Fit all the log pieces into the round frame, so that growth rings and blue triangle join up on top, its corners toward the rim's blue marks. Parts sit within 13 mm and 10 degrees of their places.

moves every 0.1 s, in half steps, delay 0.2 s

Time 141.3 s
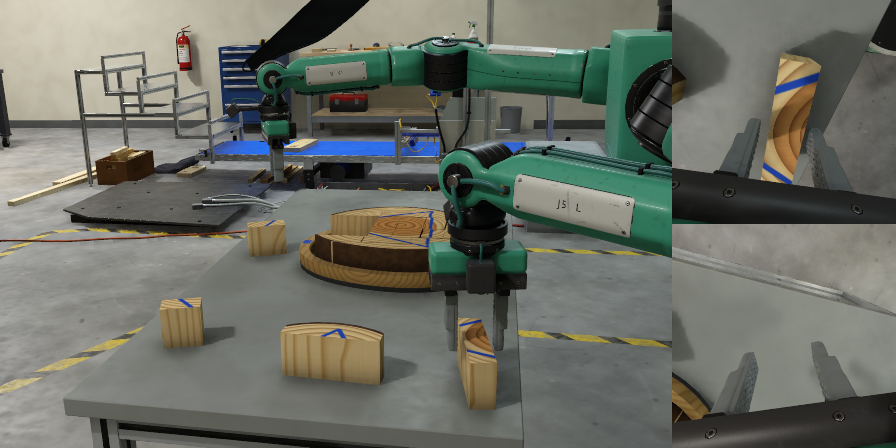C516 R463589647500600500479500598051e557530651 L538603457500600500600500496034e608553396

L503496500500500500490
L504478501500500500490
L503456503
L500424510e473492501
L495400522498502496500e443480503
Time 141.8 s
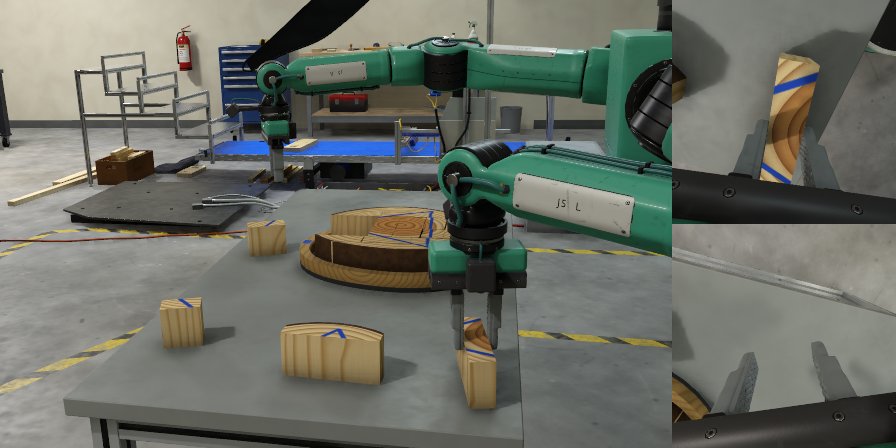C516 R463589647500600500479500598051e557530651 L538601457500600500600500496030e608553396

L484408557498504493500
L474432595499504492500
L466462620499506492500
L466484627499506492500
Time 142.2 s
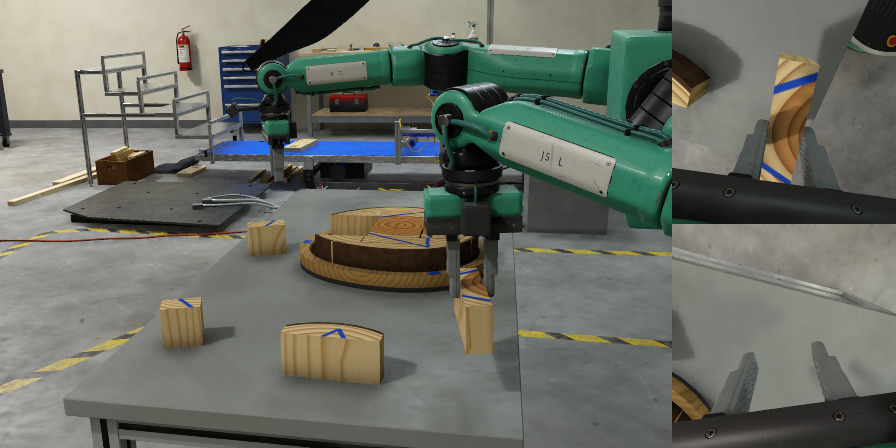C516 R463589647500600500479500598051e557530651 L536585462502600500600498495030e598548396

L466496630501504493500
L466498630501504493500e363412585
L465498631501504493500e369418600
L463498630501504493500e380436608
